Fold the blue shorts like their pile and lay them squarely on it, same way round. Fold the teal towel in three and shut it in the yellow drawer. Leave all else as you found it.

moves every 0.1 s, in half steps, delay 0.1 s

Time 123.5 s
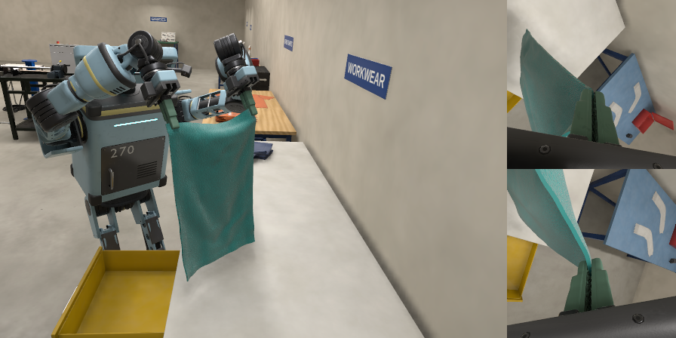C523 R457571465539582458556443440003e370567486 L505570510539582458555443440002e492574592

hold
hold
hold
hold
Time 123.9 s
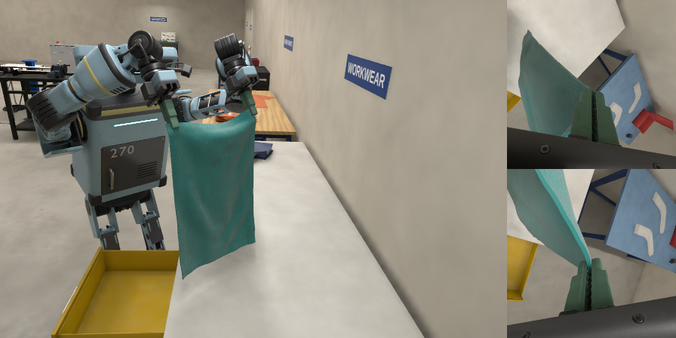C523 R457571465539582458556443440003e371567486 L505570510539582458555443440002e492574592

hold
hold
hold
hold
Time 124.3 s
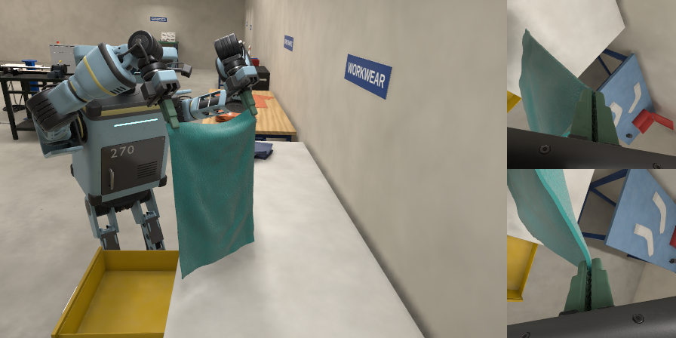C523 R457571465539582458556443440003e371567486 L505570510539582458555443440002e492574592

hold
hold
hold
hold
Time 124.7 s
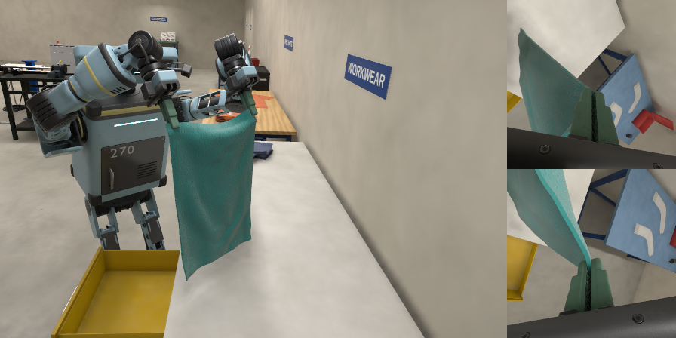C523 R457571465539582458556443440003e371567486 L505570510539582458555443440002e492574592

hold
hold
hold
hold
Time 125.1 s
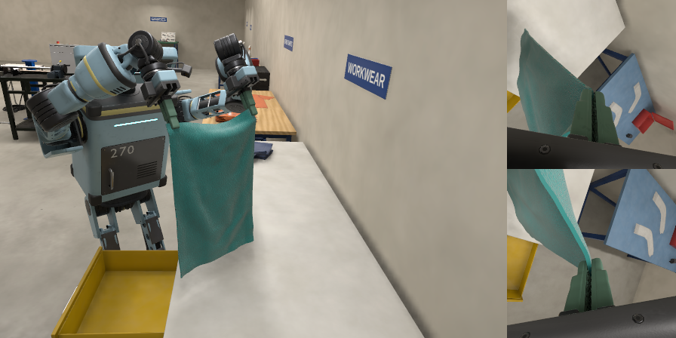C523 R457571465539582458556443440003e371567486 L505570510539582458555443440002e492574592

hold
hold
hold
hold
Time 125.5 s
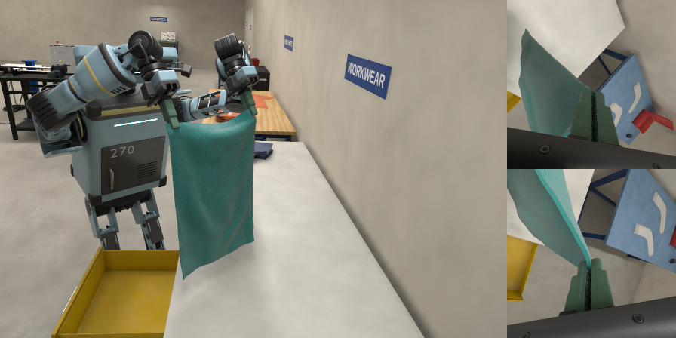C523 R457571465539582458556443440003e371567486 L505570510539582458555443440002e492574592

hold
hold
hold
hold
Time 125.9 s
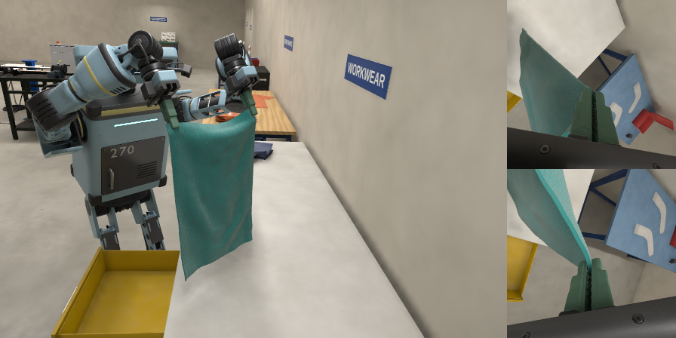C523 R457571465539582458556443440003e371567486 L505570510539582458555443440002e492574592

hold
hold
hold
hold
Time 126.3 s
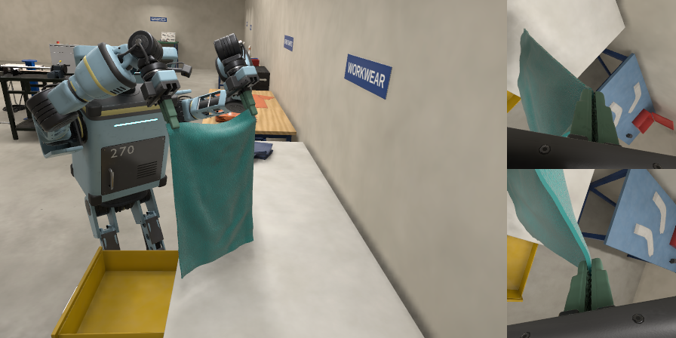C523 R457571465539582458556443440003e371567486 L505570510539582458555443440002e492574592

hold
hold
hold
hold
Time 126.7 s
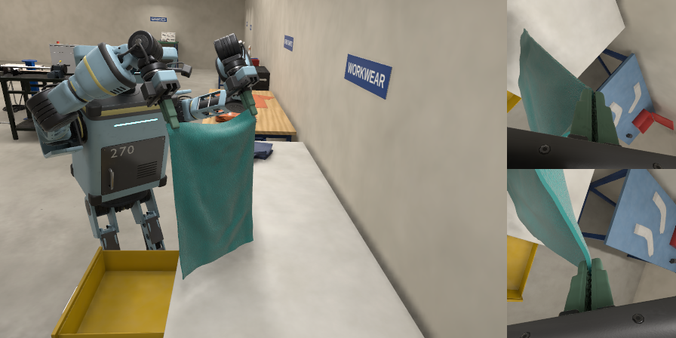C523 R457571465539582458556443440003e371567486 L505570510539582458555443440002e492574592

hold
hold
hold
B500500501
B500500507
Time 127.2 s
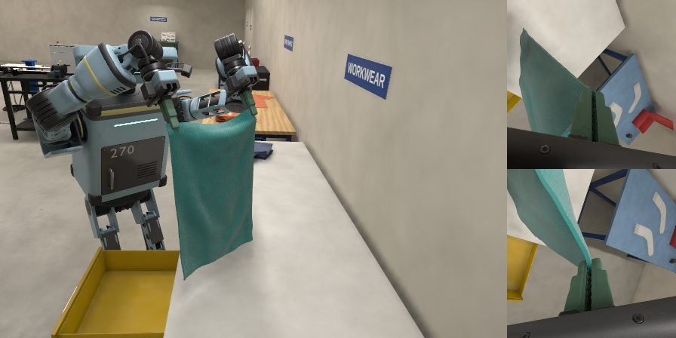C523 R457571465539582458556443440003e371567486 L505570510539582458555443440002e492574592

B500501517
B499502528
B499502538
B499502547
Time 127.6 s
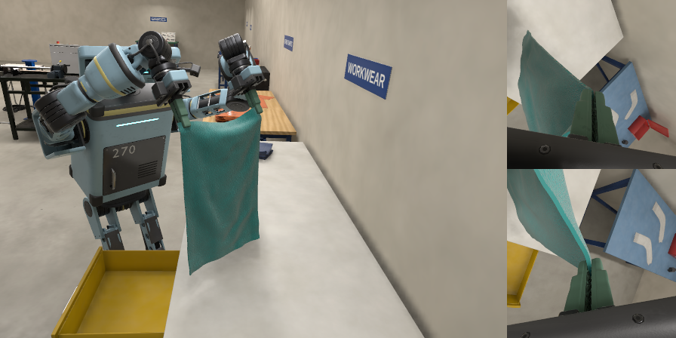C523 R466571471541582461559443443003e376567487 L511570519542582461559443443002e492574598

B499502554
B499503561
B499503568
B499504573
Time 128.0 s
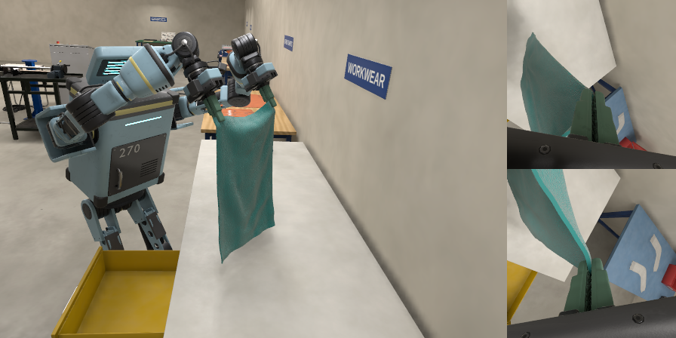C523 R487571490547582468568443454003e395567489 L523570544548582468568443454002e492574618

B499504576
B499504578
B499503579
B499503579
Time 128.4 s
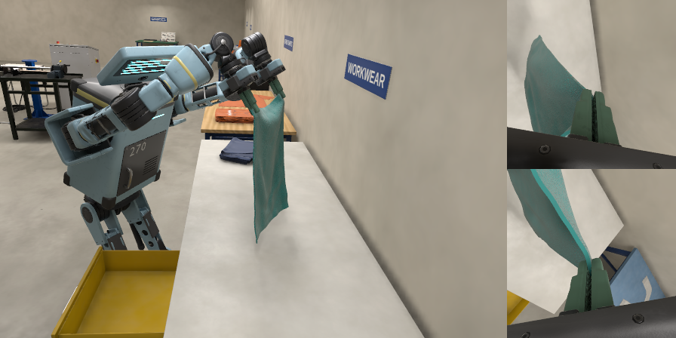C523 R511571521553582480577443471003e421567499 L534570582554582480577443471002e486574646

B499504578
L500500500500498500500 B499504575
B498503570
B498503564
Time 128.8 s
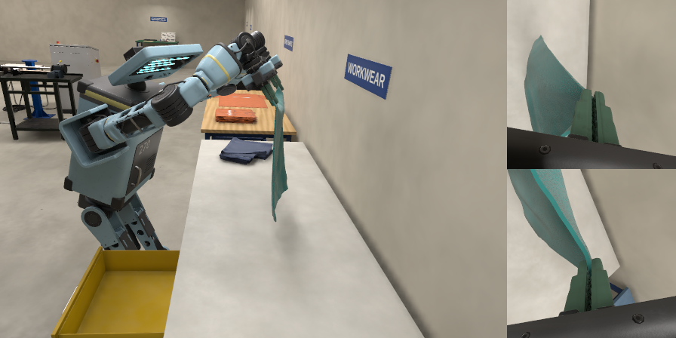C523 R527571556556582493582443490003e445567514 L534570621557582494581443490002e473574672

B499503557
B500503550
B500502542
B500501533
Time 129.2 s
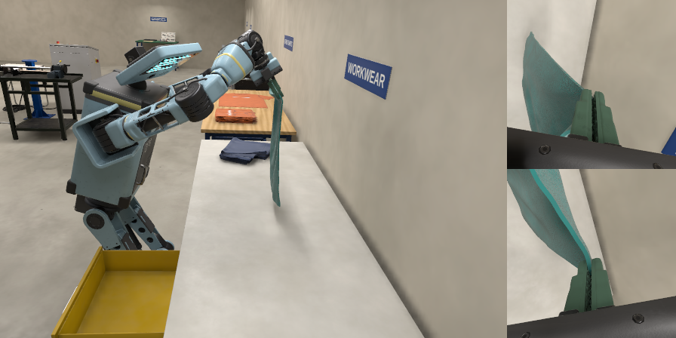C523 R532571583557582502582443504003e459567529 L529570649557582503582443504002e459574690

B499501523
B499501512
hold
hold
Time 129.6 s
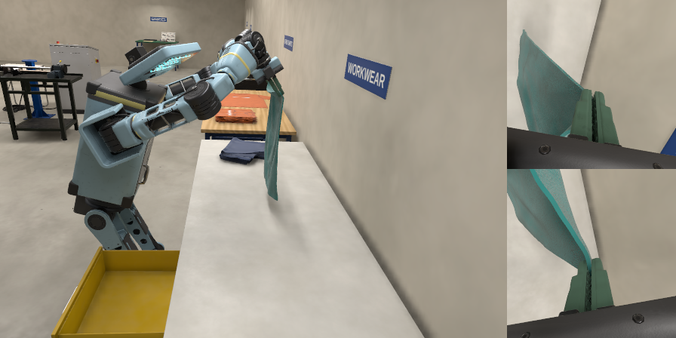C523 R533571593557582506582443509003e465567536 L526570658557582507581443509002e452574696

hold
hold
hold
hold
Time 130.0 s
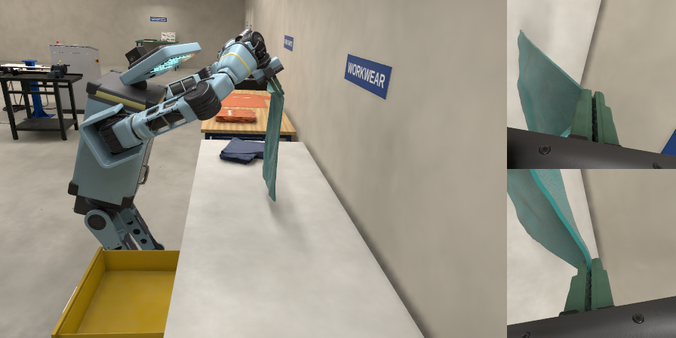C523 R533571593557582506582443509003e465567536 L526570658557582507582443509002e453574696

L500500500
hold
hold
hold
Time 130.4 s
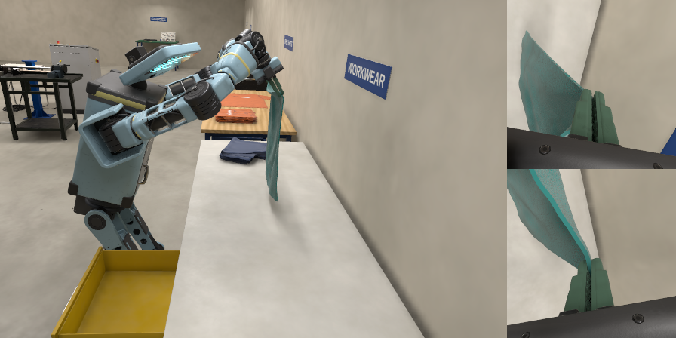C523 R533571593557582506582443509003e465567536 L526570658557582507582443509002e453574696

hold
hold
hold
hold
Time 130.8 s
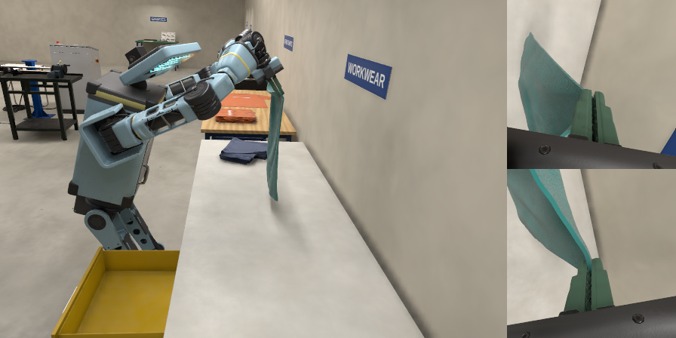C523 R533571593557582506582443509003e465567536 L526570658557582507582443509002e453574696

hold
hold
hold
hold
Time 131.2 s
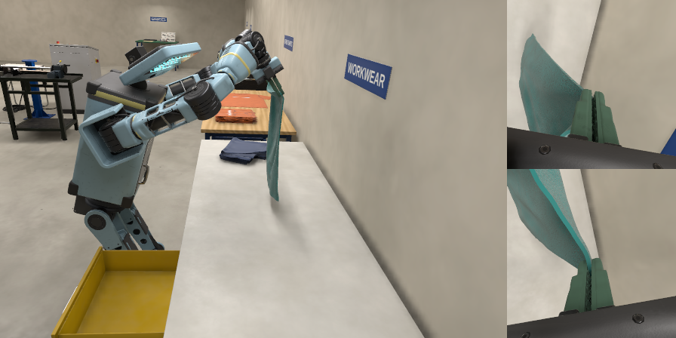C523 R533571593557582506582443509003e465567536 L526570658557582507582443509002e453574696

hold
hold
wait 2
R511520497500500496500 L514520499499500497500
R524538492501502494500 L528538494499502493500
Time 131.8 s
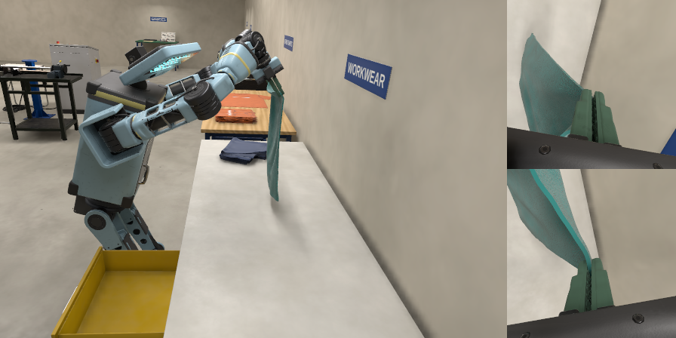C523 R533571593557582506582443509003e465567536 L526570658557582507582443509002e453574696

R532548490501504494500 L537548494500502491500
R530544491500502491500 L537544494500502491500
R527546492500502491500 L532546494499504493500
R523546492502502492500 L528546494499504493500
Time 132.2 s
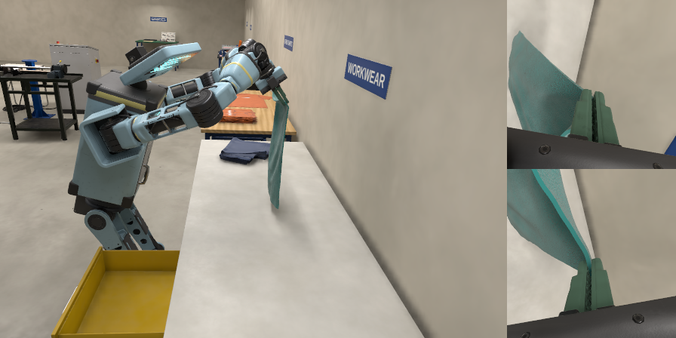C523 R539580591561579505579439507003e467573532 L533579657561579506578438507002e454581697

R503544495500502496500 L506544497
R481544497 L481544497500500500500
R469544499498500504500 L470544498501500503500e494526529
R468546497e498518474 L467546498e492524528
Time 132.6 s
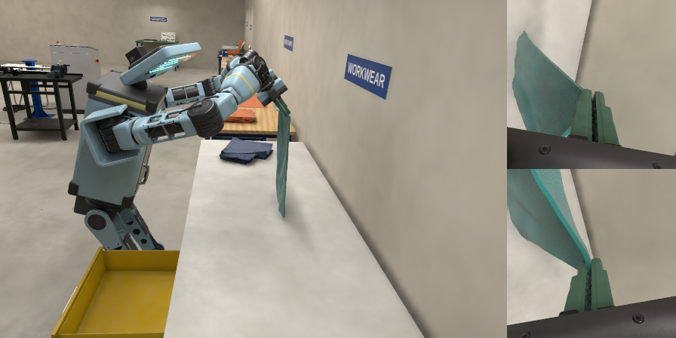C523 R540590590564577505576436506003e468579527 L535589656564577504577436506002e455589700

R470546498500500504500 L470546498500500504500
R470544498 L468544497
R461548497499500506500 L461548497499498506500
R452544497499500506500 L450544496499498506500
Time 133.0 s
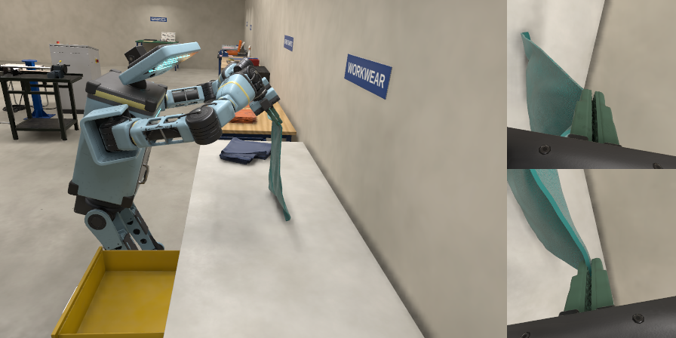C523 R533600590562578505578438506003e468584522 L528599655562578505578438506002e453595706

R446542496501500507500 L446542496498500508500
R444544495500500509500 L444542495500500509500
R446542494498500508500 L446544496500500509500e489520521
R447544497498500508500 L446544494500500509500
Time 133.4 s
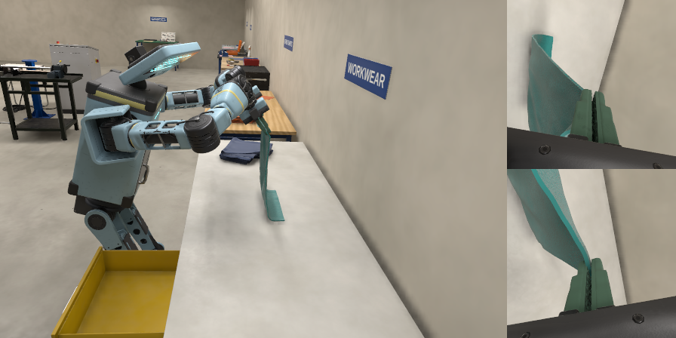C523 R521609589558582505581442506003e467589516 L516608654558582504581442506002e451601711

R446544496500500509500e494512481 L446544496498500508500
R446544496500500509500 L446544496498500508500
R446544494498500508500 L446542496500500509500
R446544496498498508500 L445544494500500509500
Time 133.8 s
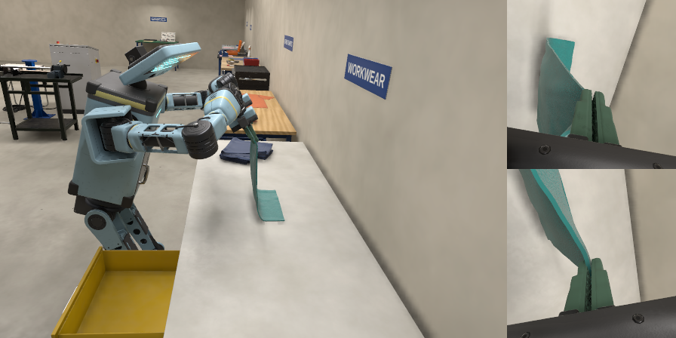C523 R509619588553585504585447506003e466592512 L504618654553585504584447507002e448606715

R446544496500498509500 L444544495500498509500
R450542496500500509500 L450540496500498509500e489508517
R470526498 L470524498499500506500e493496514
R489508499 L489508499
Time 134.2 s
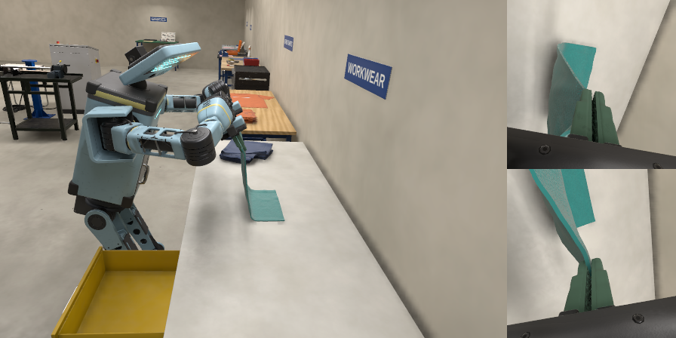C523 R498628587548588504587452507003e465597509 L493628653548588504587452507002e446611718

R500500500499500502500
hold
hold
hold
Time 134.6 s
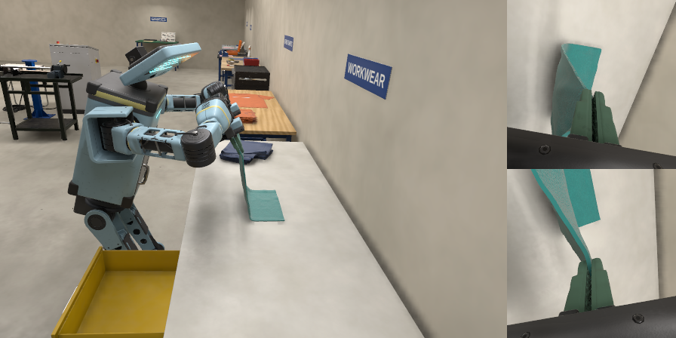C523 R496629587547588504588453507003e465597509 L491629652547588503588453507002e446610719

hold
hold
hold
hold
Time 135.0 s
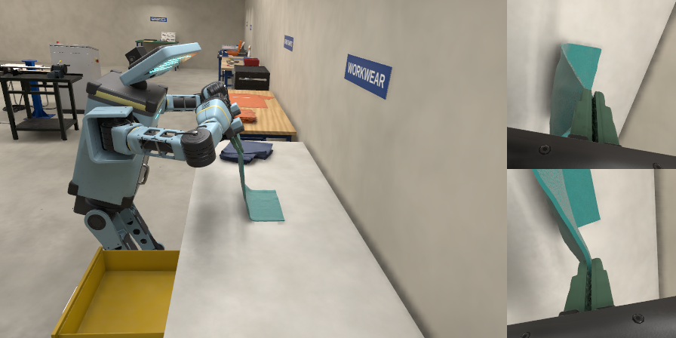C523 R496629587547588504588453507003e465597509 L491629652547588503588453507002e446610719

hold
hold
hold
hold
